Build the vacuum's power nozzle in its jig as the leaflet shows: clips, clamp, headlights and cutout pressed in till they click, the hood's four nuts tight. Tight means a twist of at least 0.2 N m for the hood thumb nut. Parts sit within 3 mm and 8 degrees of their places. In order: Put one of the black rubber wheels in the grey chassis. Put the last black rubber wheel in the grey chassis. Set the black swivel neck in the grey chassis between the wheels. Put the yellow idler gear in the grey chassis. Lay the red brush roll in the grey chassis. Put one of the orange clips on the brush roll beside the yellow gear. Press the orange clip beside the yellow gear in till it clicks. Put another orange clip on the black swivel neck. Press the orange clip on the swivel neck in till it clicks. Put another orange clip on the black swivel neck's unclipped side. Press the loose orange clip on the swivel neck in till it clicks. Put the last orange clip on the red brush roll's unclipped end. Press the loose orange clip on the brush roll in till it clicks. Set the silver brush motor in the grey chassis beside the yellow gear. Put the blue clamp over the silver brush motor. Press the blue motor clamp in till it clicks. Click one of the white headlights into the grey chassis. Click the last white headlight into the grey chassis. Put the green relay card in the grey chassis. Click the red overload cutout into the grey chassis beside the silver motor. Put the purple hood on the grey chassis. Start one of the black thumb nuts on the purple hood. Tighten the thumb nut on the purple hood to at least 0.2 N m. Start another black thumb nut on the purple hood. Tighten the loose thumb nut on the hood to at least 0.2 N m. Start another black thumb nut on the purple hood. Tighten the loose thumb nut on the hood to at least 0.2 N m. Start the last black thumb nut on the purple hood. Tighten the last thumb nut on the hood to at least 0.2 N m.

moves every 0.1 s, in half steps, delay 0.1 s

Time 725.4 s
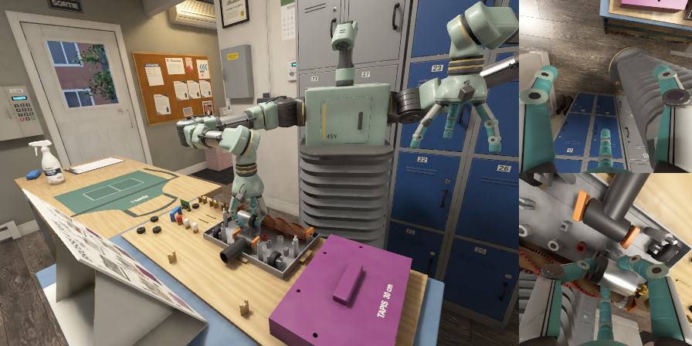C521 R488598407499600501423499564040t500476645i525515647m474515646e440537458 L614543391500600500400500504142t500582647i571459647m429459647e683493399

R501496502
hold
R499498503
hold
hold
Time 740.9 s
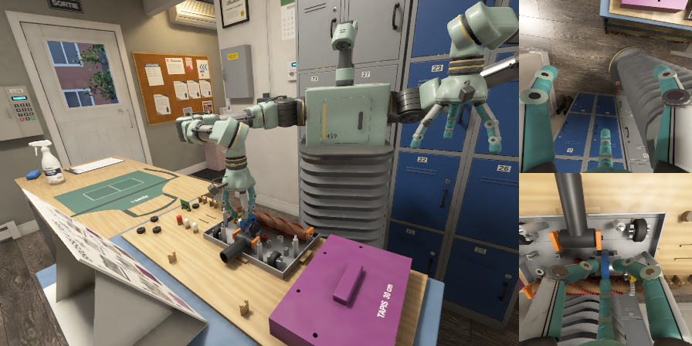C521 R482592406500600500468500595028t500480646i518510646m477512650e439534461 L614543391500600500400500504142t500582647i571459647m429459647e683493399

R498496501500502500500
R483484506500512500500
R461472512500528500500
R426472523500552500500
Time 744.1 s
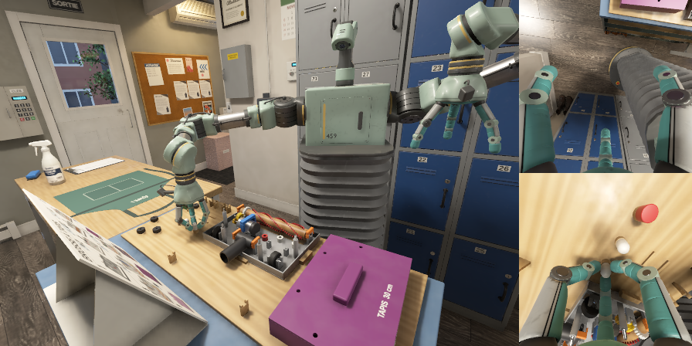C521 R441605417500600500563500577016t500484646i514508646m486508646e434537487 L614543391500600500400500504142t500582647i571459647m429459647e683493399

Rt500500501i499500500m501500500
Rt500504498i493496496m507496496
Rt500510495i487492492m513492492
Rt500514492i482490488m518490488
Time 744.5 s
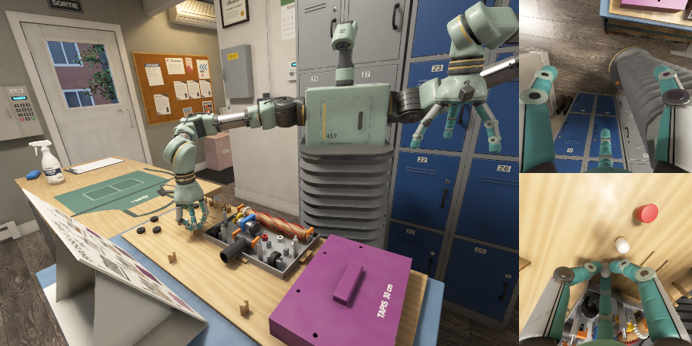C521 R441604417500600500563500577012t500486647i512507647m488507646e434537487 L614543391500600500400500504142t500582647i571459647m429459647e683493399

Rt500513493i483491490m517491490
hold
hold
R501490502
R503480501
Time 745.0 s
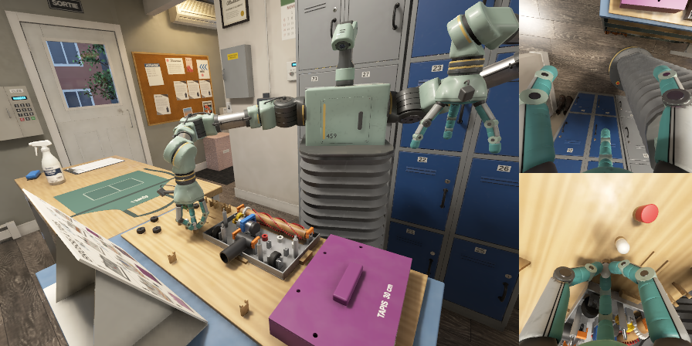C521 R441604417500600500563500577010t500487646i512507646m489507646e434537487 L614543391500600500400500504142t500582647i571459647m429459647e683493399

R504456500
R513434498e498476492
R538416491
R571414481
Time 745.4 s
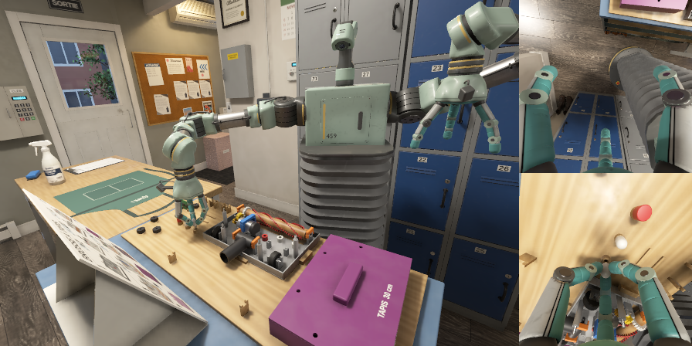C521 R441599417500600500563500577010t500487646i512507646m489506646e434535487 L613543391500600500400500504142t500582647i571459647m429459647e683493399

R606434471
R629456464
R640478458
R644490459
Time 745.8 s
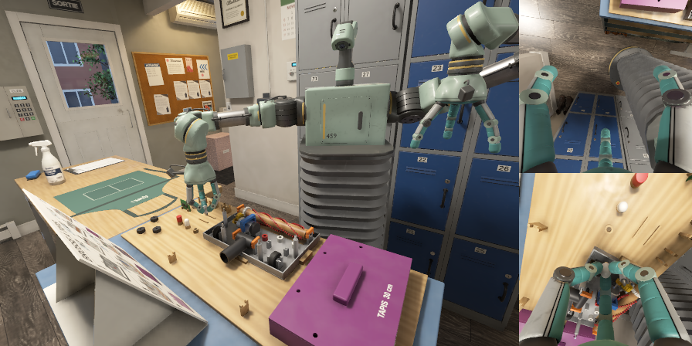C521 R456588412500600500563500577010t500487646i512507646m489506646e435532480 L614543391500600500400500504142t500582647i571459647m429459647e683493399

R646496458
R647498459
R646500458499500498500
R643506459
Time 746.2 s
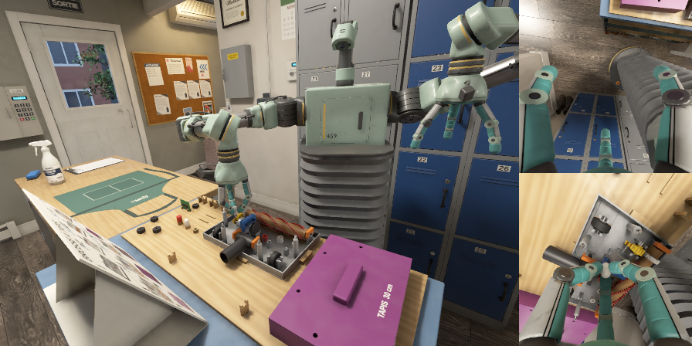C521 R480587405500600500563500577010t500487646i512507646m489506646e439534461 L614543390500600500400500504142t500582647i571459647m429459647e683493399

R633522462
R618540467
R582558480
R546562489
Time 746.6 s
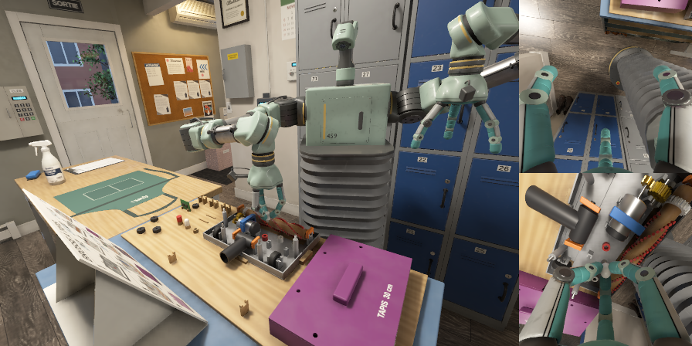C521 R503590398500600500563500577010t500487646i512507646m489506646e449539442 L614543390500600500400500504142t500582647i571459647m429459647e683493399

R514546497
R503524501
hold
hold
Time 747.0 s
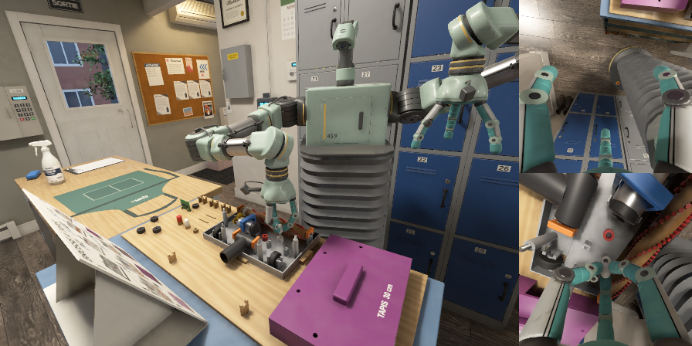C521 R509599396500600500563500577010t500487646i512507646m489506646e452545438 L614543390500600500400500504142t500582647i571459647m429459647e683493399

hold
hold
R501500502
R499502503
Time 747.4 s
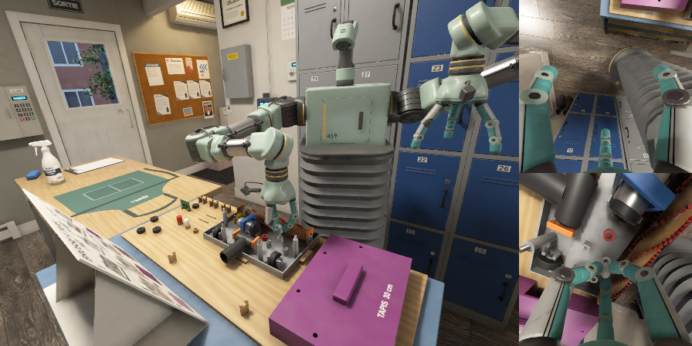C521 R509599396501600500563500577010t500487646i512507646m489506646e452545438 L614543390500600500400500504142t500582647i571459647m429459647e683493399

R499506503
R499508503
R501510502
R501510502
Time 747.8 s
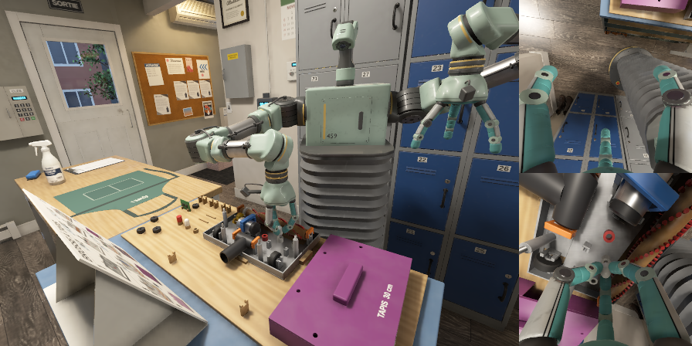C521 R508600396501600500563500577010t500487646i512507646m489506646e452546439 L614543391500600500400500504142t500582647i571459647m429459647e683493399

R501508502
R501508502
R501510502
R501514502
